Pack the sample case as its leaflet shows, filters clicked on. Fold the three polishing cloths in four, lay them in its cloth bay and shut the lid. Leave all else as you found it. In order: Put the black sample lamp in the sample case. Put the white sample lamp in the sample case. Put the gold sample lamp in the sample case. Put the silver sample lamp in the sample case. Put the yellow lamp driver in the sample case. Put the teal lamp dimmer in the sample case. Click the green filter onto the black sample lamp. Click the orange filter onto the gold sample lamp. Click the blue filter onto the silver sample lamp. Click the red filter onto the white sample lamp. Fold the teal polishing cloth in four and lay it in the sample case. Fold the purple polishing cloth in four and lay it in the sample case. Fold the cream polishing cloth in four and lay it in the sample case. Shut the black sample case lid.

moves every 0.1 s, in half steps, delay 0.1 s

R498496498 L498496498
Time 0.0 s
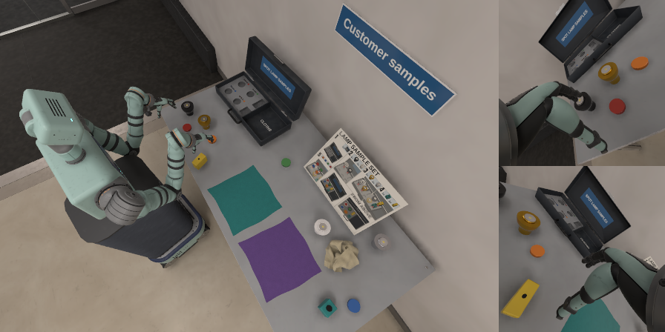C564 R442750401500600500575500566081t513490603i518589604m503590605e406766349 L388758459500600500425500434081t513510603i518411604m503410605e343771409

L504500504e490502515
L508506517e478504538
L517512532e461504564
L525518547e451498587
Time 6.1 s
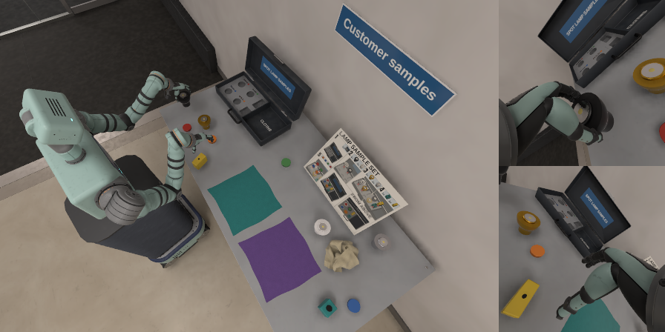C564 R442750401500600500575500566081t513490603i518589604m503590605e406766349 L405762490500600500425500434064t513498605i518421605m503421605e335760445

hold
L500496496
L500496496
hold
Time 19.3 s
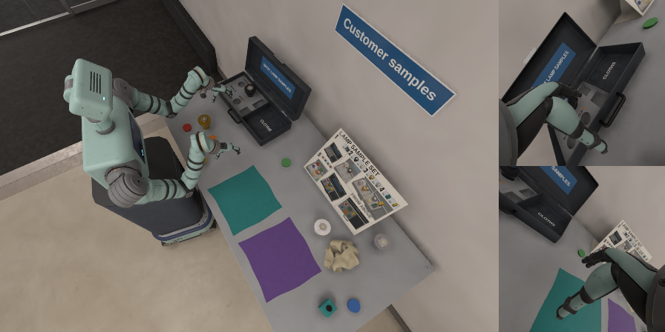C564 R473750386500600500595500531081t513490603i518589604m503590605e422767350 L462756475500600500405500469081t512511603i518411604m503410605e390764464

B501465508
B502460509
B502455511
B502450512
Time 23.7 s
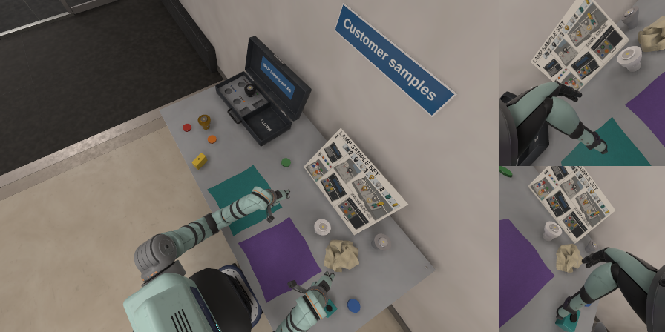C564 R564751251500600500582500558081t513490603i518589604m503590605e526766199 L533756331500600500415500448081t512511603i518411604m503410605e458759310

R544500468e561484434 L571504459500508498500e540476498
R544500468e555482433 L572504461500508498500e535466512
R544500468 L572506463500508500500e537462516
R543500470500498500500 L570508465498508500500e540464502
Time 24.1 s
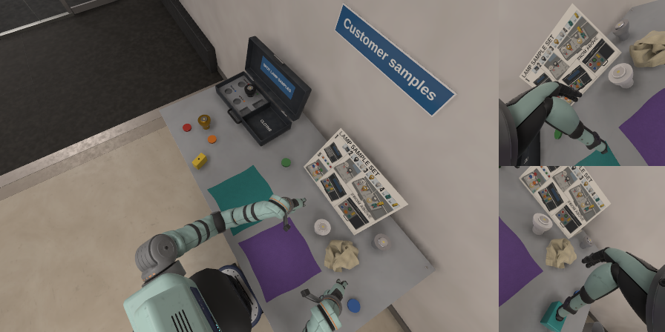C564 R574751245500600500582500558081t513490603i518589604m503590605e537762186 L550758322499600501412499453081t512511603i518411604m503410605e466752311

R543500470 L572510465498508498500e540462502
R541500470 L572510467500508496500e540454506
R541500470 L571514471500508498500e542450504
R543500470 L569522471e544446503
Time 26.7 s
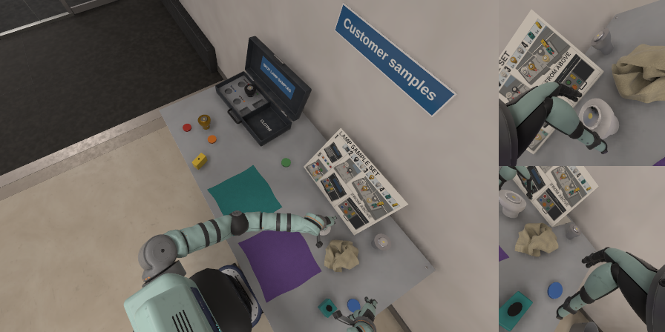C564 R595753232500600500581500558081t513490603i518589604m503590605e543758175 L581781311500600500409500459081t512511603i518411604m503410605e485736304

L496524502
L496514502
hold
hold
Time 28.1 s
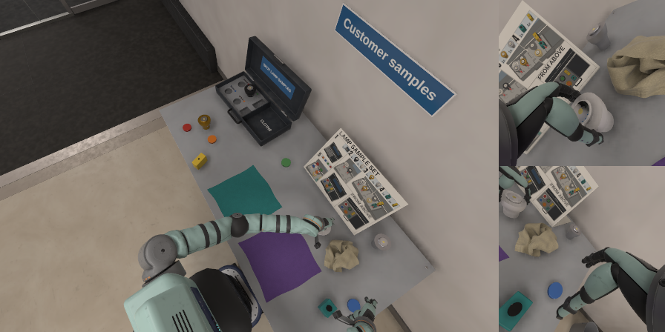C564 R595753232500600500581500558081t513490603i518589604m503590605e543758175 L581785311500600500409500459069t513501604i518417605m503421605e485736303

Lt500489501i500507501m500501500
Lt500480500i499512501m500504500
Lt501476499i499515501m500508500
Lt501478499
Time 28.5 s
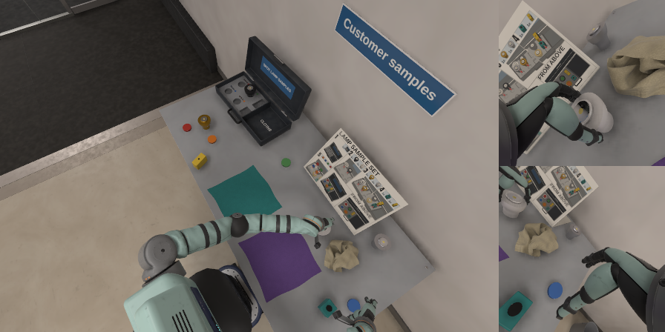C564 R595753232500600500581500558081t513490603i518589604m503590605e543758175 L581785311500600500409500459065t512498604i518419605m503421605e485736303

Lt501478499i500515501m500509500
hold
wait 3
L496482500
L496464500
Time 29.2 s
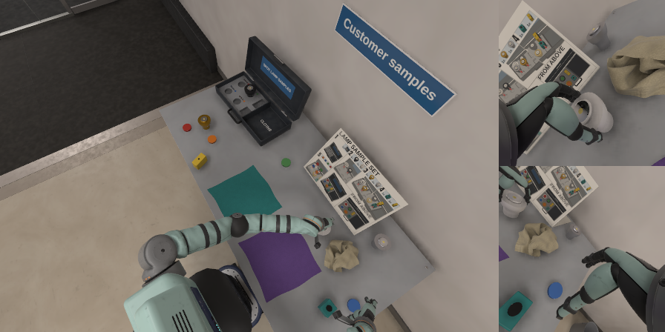C564 R595753232500600500581500558081t513490603i518589604m503590605e543758175 L581784311500600500409501459064t512498605i518420605m503422606e485736304

R496496500 L496442500498500500500
L492424501
L473422505
L453430511500500502500e474506539
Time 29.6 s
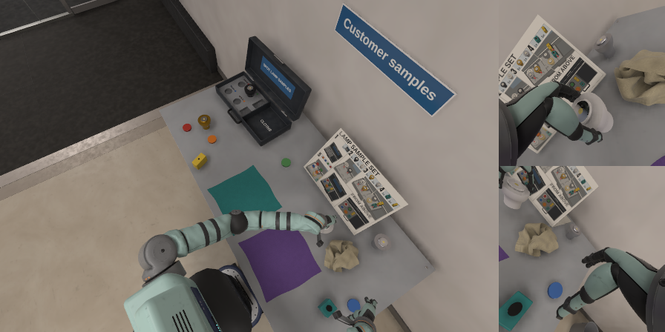C564 R595753231500600500581500558081t513490603i518589604m503590605e543758174 L579770311501600499409500459064t512498605i518420605m503422606e483735308

L436440517e461514544
L423452520
L419466526500498500500
L416478529500496500500
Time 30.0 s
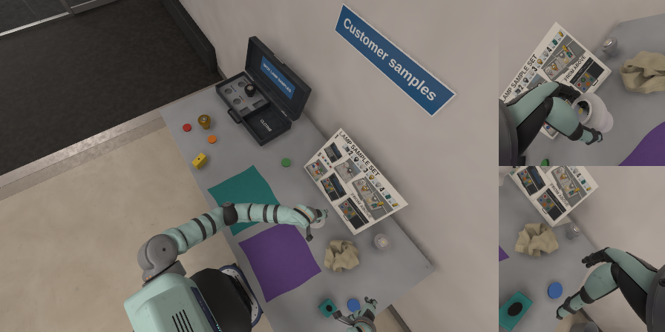C564 R595753231500600500581500558081t513490603i518589604m503590605e543758175 L564759315501600500409501459064t512498605i518420605m503422606e473740317

L414484533500494502500
L416486535500494502500
L418488538500494502500t502478499i499515501m500508499
L417492540500494502500
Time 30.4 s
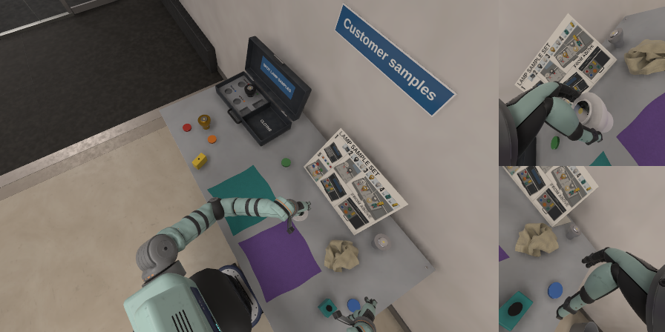C564 R595753232500600500581500558081t513490603i518589604m503590605e543758175 L546756323501600500411501455064t512498605i518420605m503422606e459746324

L417494540498494502500
L419496540498494502500
L428496539500496502500
L440496534500496502500
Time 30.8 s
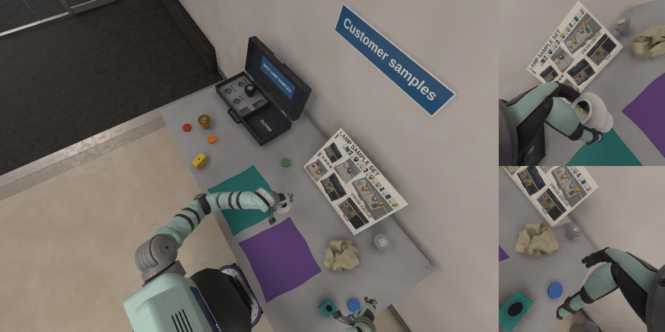C564 R595753232500600500581500558081t513490603i518589604m503590605e543758175 L529756332501600500413500451064t513498605i518420605m503422605e445749329

L457498526
L472498515500498502500
L487498505
L496498502
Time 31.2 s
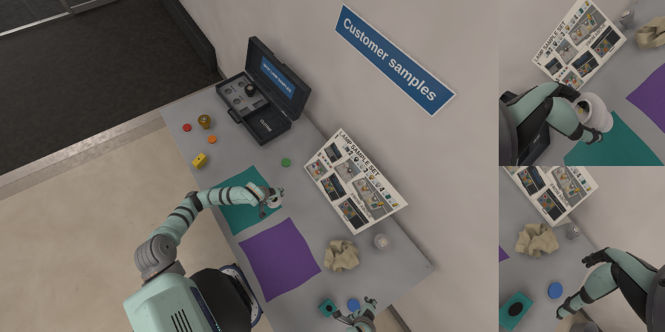C564 R595753232500600500581500558081t513490603i518589604m503590605e543758175 L523756336500600499413500450064t513498605i518420605m503422605e439749331

hold
hold
B500500501
B500499508
B501498522
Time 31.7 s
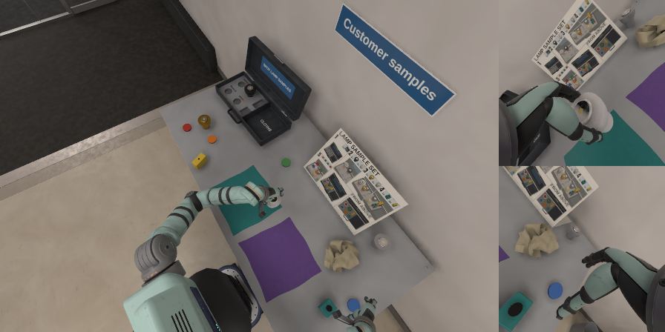C564 R595753233500600500581500559081t513490603i518589604m503590605e544758175 L522756336500600499414499449064t513498605i518420605m503422605e438749331

L498496498 B501496537
B502495550
B502494560
B503494567
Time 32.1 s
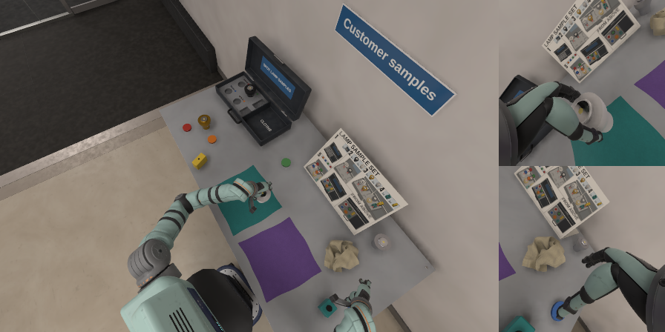C564 R593753252500600500571500570081t513490603i518589604m503590605e551758188 L506756344500600499422499437064t513498605i518420605m503422605e424749327

B503493570
B503493569
B502494564
B502495556
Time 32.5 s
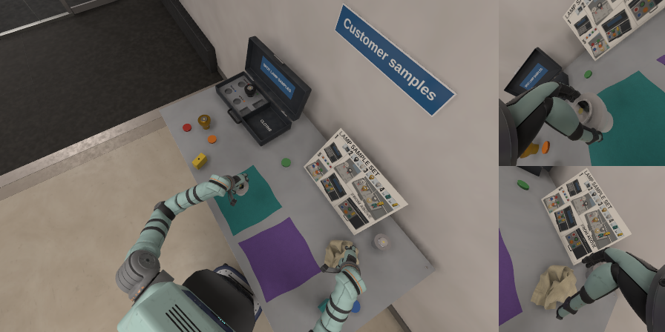C564 R585753280500600500555500583081t513490603i518589604m503590605e557758208 L481756352500600499437499423064t513498605i518420605m503422605e404749318

B502496544
B501497530
B500498515
hold
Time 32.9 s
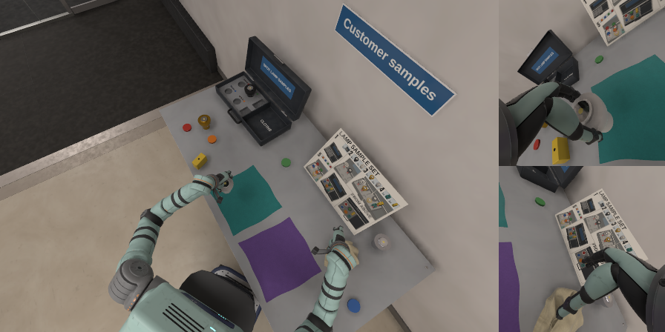C564 R580753292500600500547500588081t513490603i518589604m503590605e559758218 L469756354500600499445499417064t513498605i518420605m503422605e396749312

Lt500478499
hold
hold
R511496491500502500500
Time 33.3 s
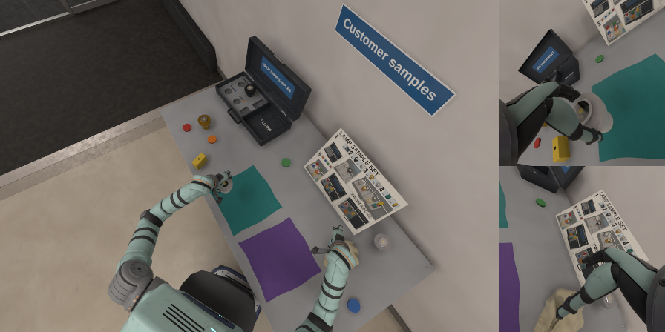C564 R580753292500600500547500588081t513490603i518589604m503590605e559758218 L469756353500600499445499417064t512498605i518420605m503422605e396749312

R526498483500504500500
R543498474500506500500
R560500466500510500500
R570502465500510500500
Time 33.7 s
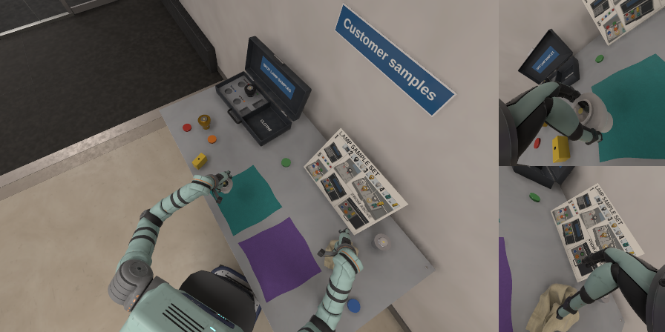C564 R589753287499600500551500586081t513490603i518589604m503590605e562757214 L469756353500600499445499417064t512498605i518420605m503422605e396749312

R574504468500512498500
R575506472500512498500
R575508476500512498500e513490493
R576510482500514498500
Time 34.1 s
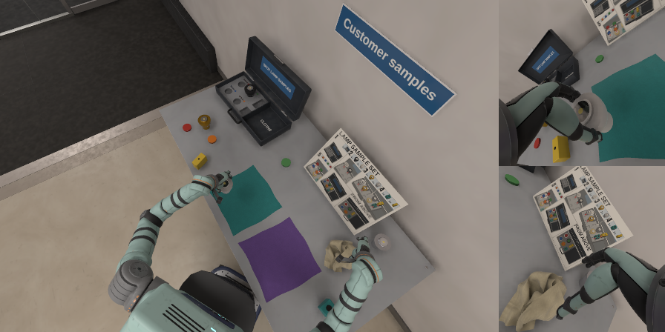C564 R606755281500600500558500581081t513490603i518589604m503590605e566755210 L469756353500600499445499417064t512498605i518420605m503422605e396749312

R575512490500514500500
R576514500500514498500
R577518510500516498500
R572522522500514498500
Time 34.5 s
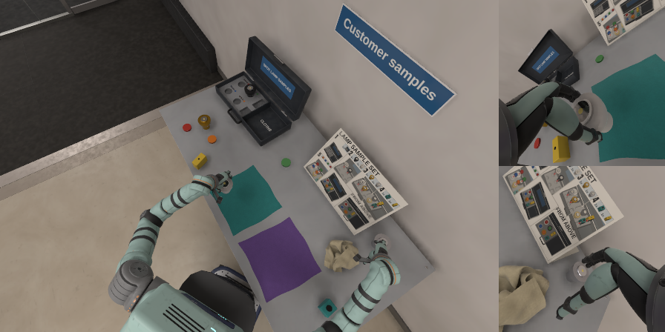C564 R623759281499600500567501574081t513490603i518589604m503590605e570750212 L469756353500600499445499417064t512498605i518420605m503422605e396749312

R568526527500512498500
R563530533500510498500
R559532534502508498500
R551530534502506496500
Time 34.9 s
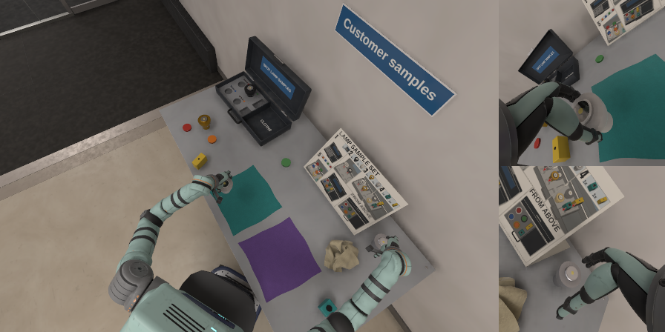C564 R638767288499600500572501569081t513490603i518589604m503590605e573741220 L470756353500600499445499417064t512498605i518420605m503422605e396749312

R541526530500506496500
R528518523500504498500
R514510516500502498500
R505502509
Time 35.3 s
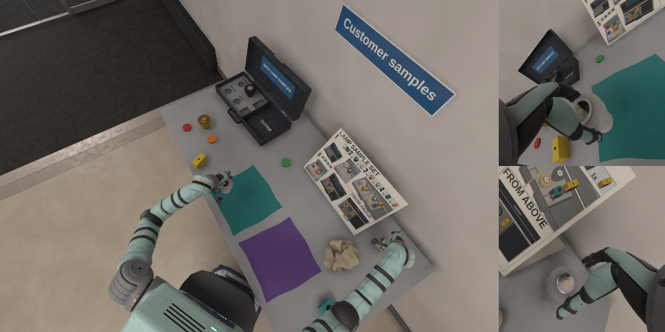C564 R645772293499600500575501567081t513490603i518589604m503590605e575734228 L470756353500600499445499417064t512498605i518420605m503422605e396749312

hold
hold
hold
R494504497
R494516497502502500500
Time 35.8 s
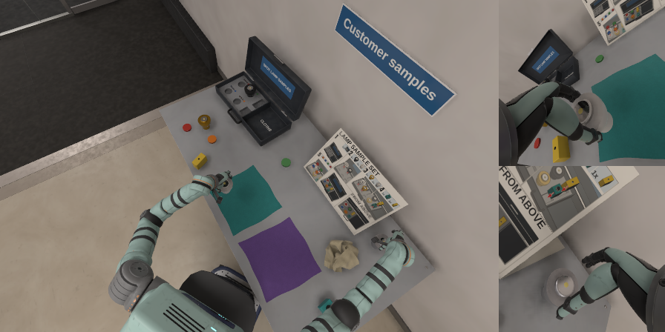C564 R646772294500600500575500567081t513490603i518589604m503590605e575734228 L469756353500600499445499417064t512498605i518420605m503422605e396749312

R496528498
R496538498
R496538498
R496532498
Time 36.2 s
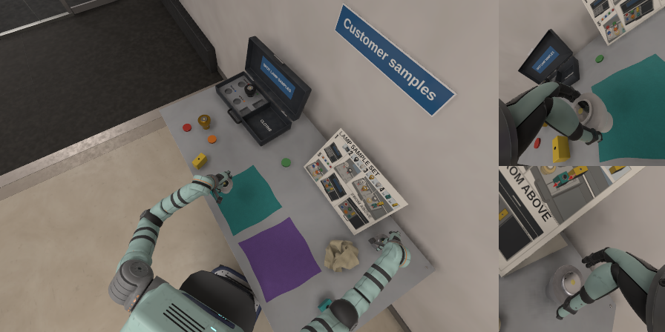C564 R645780294500600500575500566081t513490603i518589604m503590605e574735228 L469756353500600499445499417064t512498605i518420605m503422605e396749312

R496522498
R496514498
hold
R496498500
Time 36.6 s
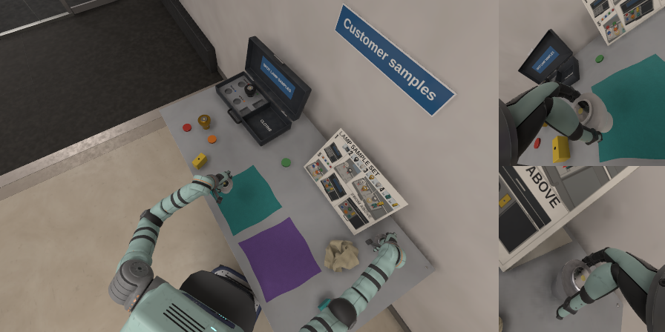C564 R645785294500600500575500566081t513490603i518589604m503590605e573735229 L469756353500600499445499417064t512498605i518420605m503422605e396749312

hold
hold
Rt500502501i500498501m500497500
Rt500505501i500495501m500495500
Rm500495500
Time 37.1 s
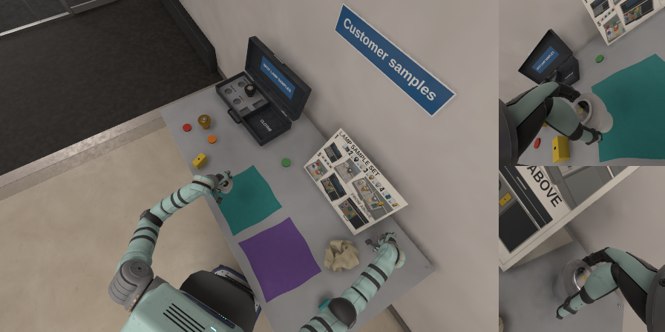C564 R645785294500600500575500566081t513492604i518587605m503587605e573735229 L469756353500600499445499417064t512498605i518420605m503422605e396749312

Rt500505500i500495500m500495500
Rt500506500i500495500m500495500
Rt500506500i500495500m500495500
Rt500506500i500495500m500495500
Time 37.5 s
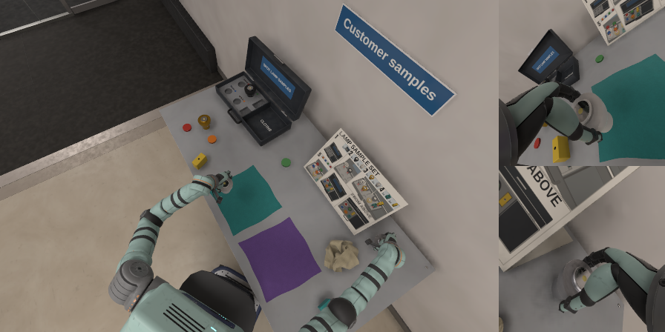C564 R645785294500600500575500566070t513499604i518580605m503581605e573735229 L469756353500600499445499417064t512498605i518420605m503422605e396749312

Rt500501500i500499500m500495500
Rt500502500i500499500m500499500
Rt500510501i500494501m500498500
Rt500519500i500489501m500496500
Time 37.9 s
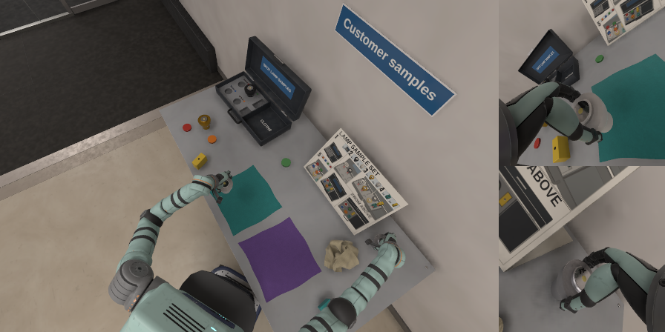C564 R645785294500600500575500566066t513500604i518579605m503579605e573735229 L469756353500600499445499417064t512498605i518420605m503422605e396749312

Rt501524500i500485501m500493500
Rt501522499
Rt501521499i499483500m500491500
hold
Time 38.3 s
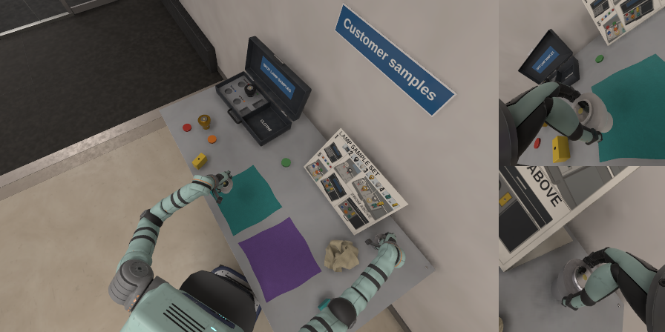C564 R645785294500600500575500566063t513504605i518579605m503579605e573735229 L469756353500600499445499417064t512498605i518420605m503422605e396749312

hold
hold
hold
R496480498 Lt502478499
R496462498
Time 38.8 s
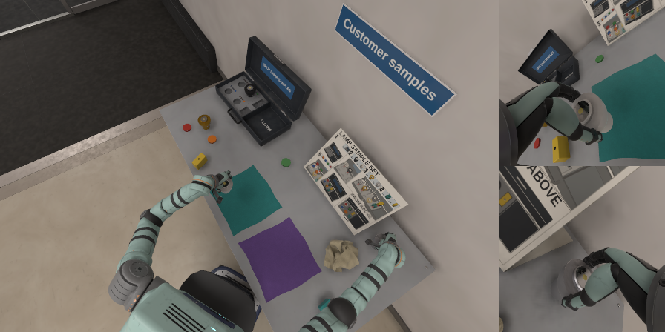C564 R645784294500600500575500566063t513503604i518579605m503578606e573735229 L469756353500600499445499417064t512498605i518420605m503422605e396749312

R494442495
R491428493500498500500
R479424486500494500500
R465426474500492500500
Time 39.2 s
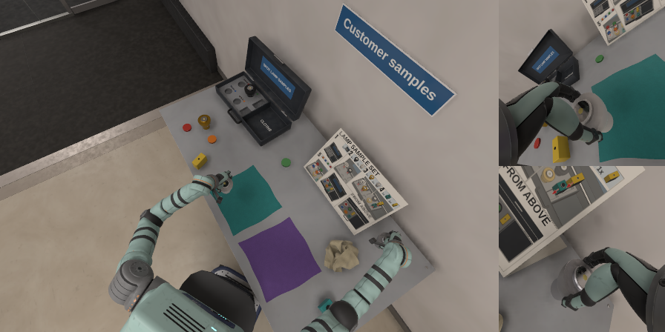C564 R643770293500600500574500567063t513503604i518579605m503578606e574737225 L469756353500600499445499417064t513498605i518420605m503422605e396749312

R449436464500490500500
R440448459498490500500
R434460457498490500500
R428470460500488502500
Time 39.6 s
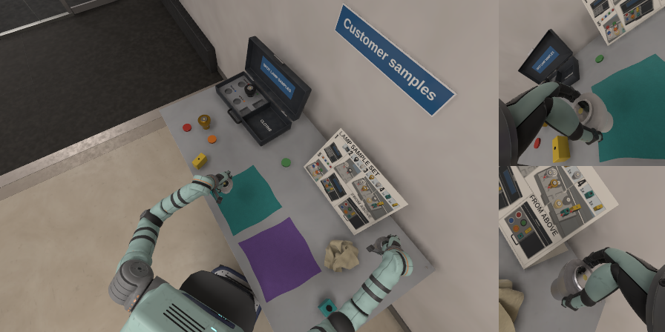C564 R631759284501600500569499573063t513503604i518579605m503578606e572746216 L469756353500600499445499417064t513498605i518420605m503422605e396749312

R421480470500488502500
R416488481500488502500
R414492493500486502500
R413494505498486502500
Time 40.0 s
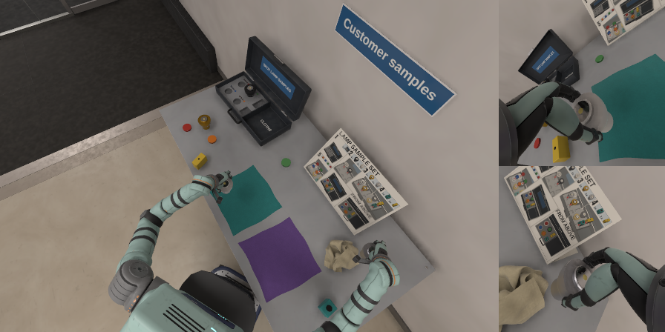C564 R614756280501600501562499579063t513503604i518579605m503578606e567754210 L469756353500600499445499417064t513498605i518420605m503422605e396749312

R414494513498488502500
R414494519500490502500
R415496523500490502500
R415496527500490502500
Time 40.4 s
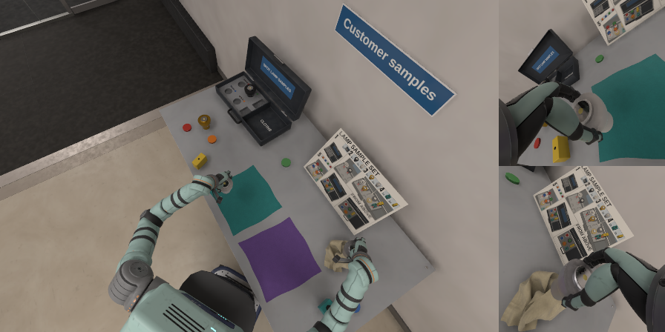C564 R596756284501600500555499583063t513503604i518579605m503578606e562758211 L469756353500600499445499417064t513498605i518420605m503422605e396749312

R416496531500490502500e473514529
R420496534500490502500e472512533
R430496531500492502500e477508530
R443496526500494502500
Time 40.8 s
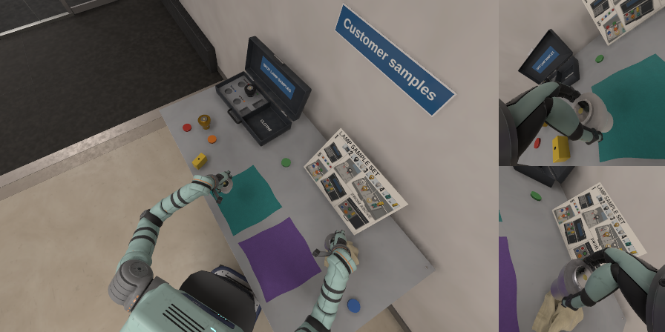C564 R579755291501600500550500587063t513503604i518579605m503578606e556761217 L469756353500600499445499417064t513498605i518420605m503422605e396749312

R458496520 Lt500478499m501508500
R473496511502496500500
R487498505
R496498500
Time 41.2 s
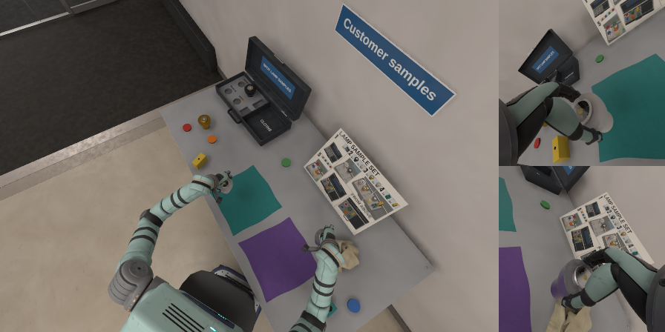C564 R572755294501600500547499588063t513503604i518579605m503578606e554761220 L469756353500600499445499417064t512498605i518420605m504422605e396749312

hold
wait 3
R500496496
R502498496
hold
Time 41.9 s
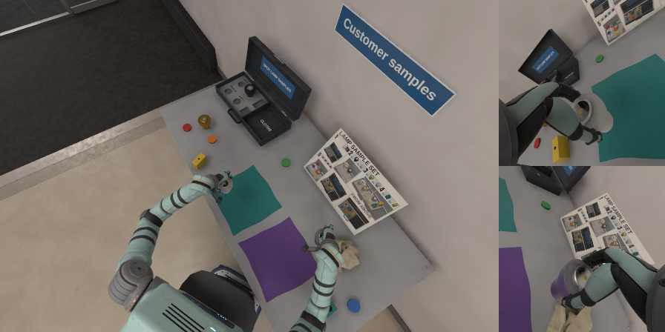C564 R573756294500600500547500588063t513503604i518579605m503578606e554761219 L469756353500600499445499417064t512498605i518420605m504422605e396749312

hold
hold
B500501500
Rt502521499i499483500m501492499 Lt502479499 B501505497
B502511494
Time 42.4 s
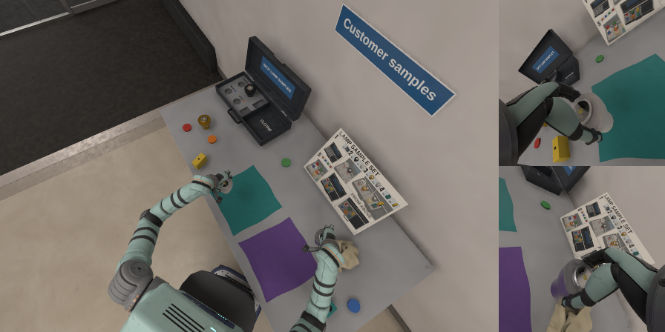C564 R573756294500600501548499588063t513503604i518579605m503578606e554761219 L469755353500600499444499417064t512498605i518420605m504422605e396749313

B502516491
B503521488
B504527484
B505532481
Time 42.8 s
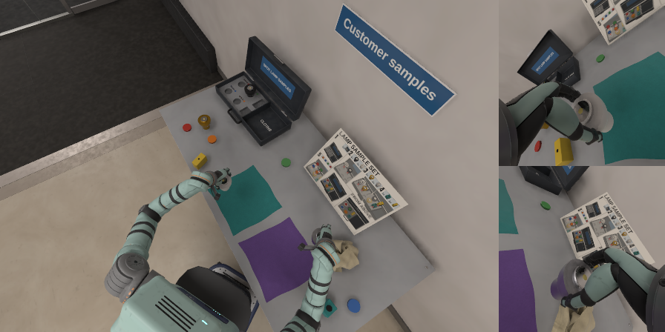C564 R568756295500600500551499586063t513503604i518578605m504578605e547761222 L467756359500600499441499419064t513498605i518420605m504422605e392749320

B506537478
B507542476
B508546474
B509550471
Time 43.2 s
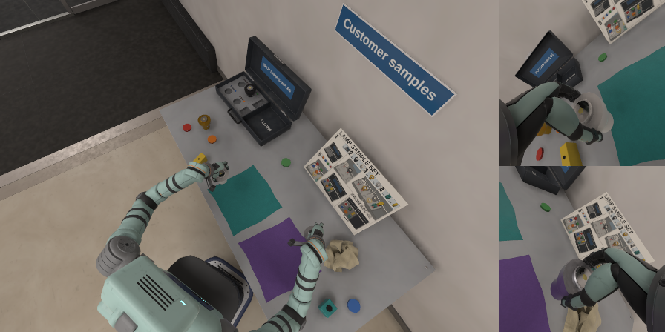C564 R559756298500600500557499582063t513503604i518578605m504578605e533761226 L463756369500600499436499424064t513498605i518420605m504422605e386749336

B510554468
B510558466
B510561465
B511563464
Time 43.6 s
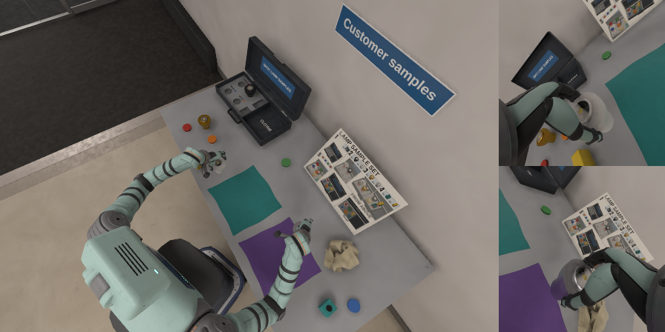C564 R548756303500600500565499576063t513503604i518578605m504578605e514761235 L459756383500600499428499431064t513498605i518420605m504422605e379749359

B512566462
B513568460
R498496502 B513570459
B513571459
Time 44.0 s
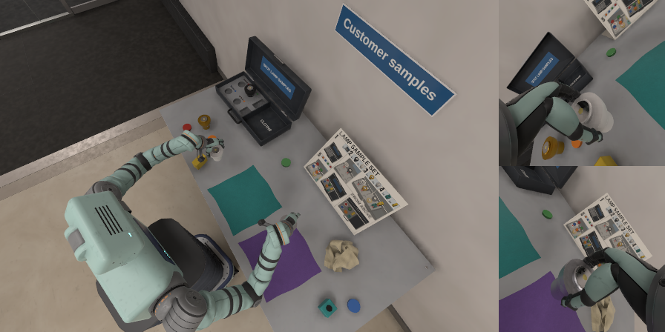C564 R534756311500600500574499568063t513503604i518578605m504578605e492761247 L456756401500600499420499440064t513498605i518420605m504422605e374749387

B513571459
B513572458
B513572458
B513571458
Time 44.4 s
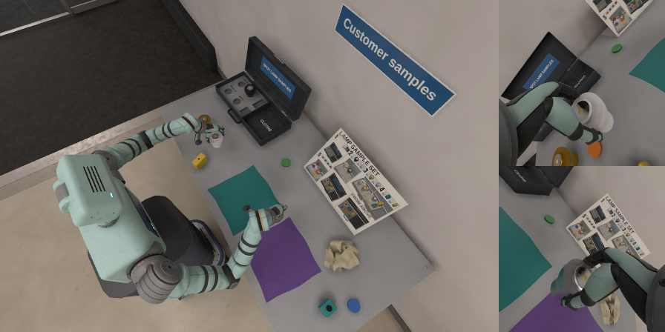C564 R521755321501600500582499558063t513503604i518578605m504578605e472761263 L456756421500600499413499451064t513498605i518420605m504422605e372749417

B513570459
B513570460
B513568461
B512565462
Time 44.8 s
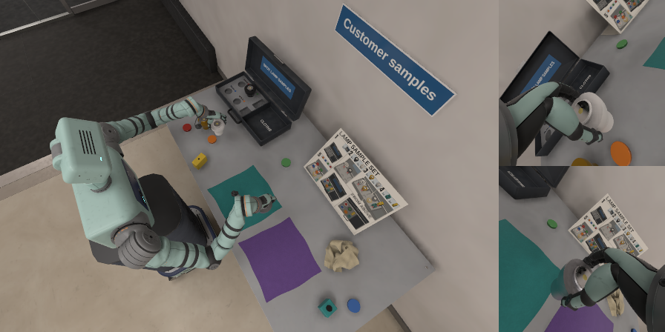C564 R510755333501600500588499547063t513503604i518578605m504578605e454761281 L457756440500600499408499462064t513498605i518420605m504422605e374749446

B511562463
Rt500522499 B510559465
B510556468
B509553470
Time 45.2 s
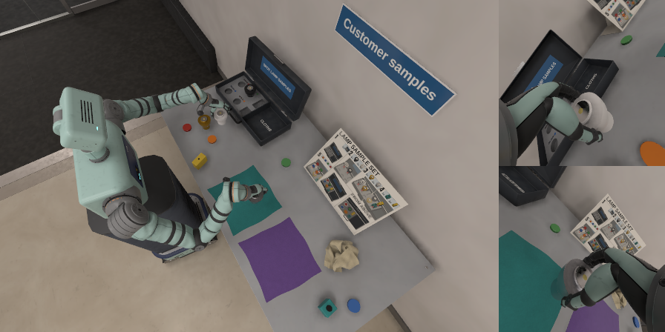C564 R502755343501600500593499537063t513503604i518578605m504578605e440761298 L461756455500600499404499472064t513498605i518420605m504422605e378749470

B508549471
B508544474
B507540477
B506536480
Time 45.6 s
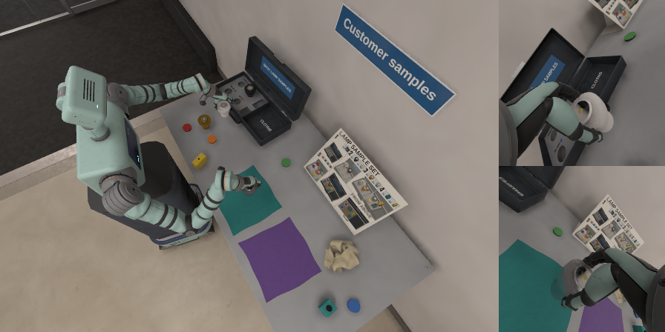C564 R496755352501600500596499530063t513503604i518578605m504578605e431761311 L465756467500600499402499480064t513498605i518420605m504422605e384749488

B505530482
B504525485
B503520488
B502514492
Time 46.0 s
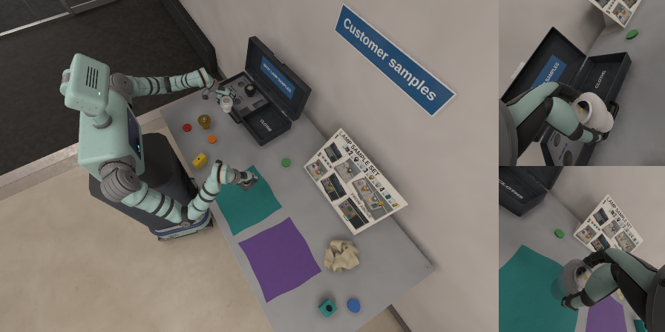C564 R494755357501600500597500525063t513503604i518578605m504578605e426761320 L467756473500600499401499484064t513498605i518420605m504422605e387749499

B501509495
hold
hold
hold
